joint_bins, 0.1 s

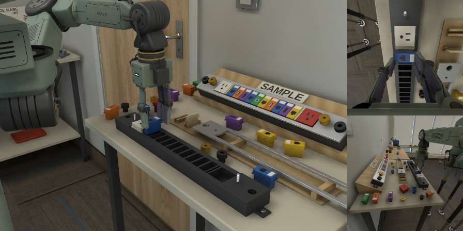R joints -66 109 66 139 -120 -90 13, 502 -52 74, 0 0 -100, 100 0 0, 43. Torso joints 612. Base. Camera 51 -738 438, 55 73 -40, 80 -61 -2

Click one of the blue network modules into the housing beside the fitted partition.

128 127 130 129 130 129 128 70 128 128 128 128
